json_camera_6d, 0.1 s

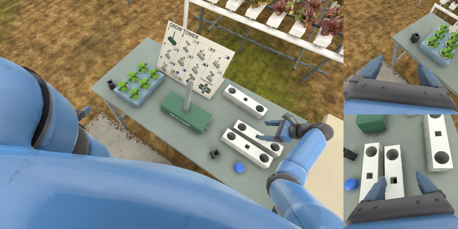R 471 81 849, -50 5 86, 53 -77 36, 80. L -468 -29 847, 4 -42 91, 100 -1 -5, 94. Base. Camera 890, 0 -44 -90
{"right": {"position": [0.471, 0.081, 0.849], "rotation": [-0.683, -0.639, -0.355, 0.533, -0.768, 0.356], "gripper": 0.080}, "left": {"position": [-0.468, -0.029, 0.847], "rotation": [-0.028, -0.909, -0.417, 0.999, -0.010, -0.046], "gripper": 0.094}, "base": [0.000, 0.000, 0.000]}

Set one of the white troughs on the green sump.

{"right": {"position": [0.481, 0.099, 0.832], "rotation": [-0.666, -0.657, -0.352, 0.555, -0.753, 0.354], "gripper": 0.068}, "left": {"position": [-0.468, -0.029, 0.847], "rotation": [-0.028, -0.908, -0.417, 0.999, -0.010, -0.046], "gripper": 0.094}, "base": [0.000, 0.000, 0.001]}
